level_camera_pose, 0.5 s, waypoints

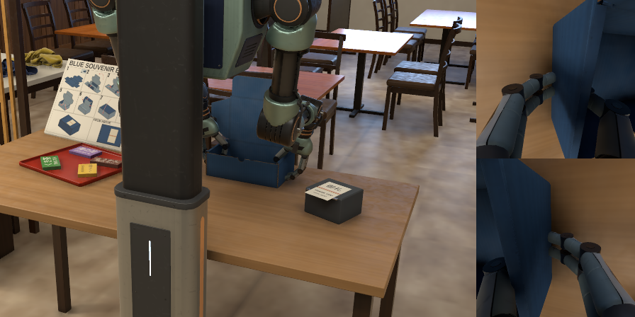R 183 697 1831, -18 97 15, 92 22 -33, 3, tips 0 -25 143, 12 -4 144, -12 -5 143. L -53 689 1931, 31 95 -5, 87 -31 -39, 18, tips 0 28 144, 12 -7 146, -12 -7 146. Base. Camera 715, 1 33 94, 100 -3 0
R546674708482597515592522467003t500500500i500500500m500500500 L487672733531595495587469461018t500500500i500500500m500500500 B500500500

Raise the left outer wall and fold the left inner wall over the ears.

R546676707482597514592521467000t500524490i500483490m500487492 L489670732536593494585465462056t500515501i500474499m500474499
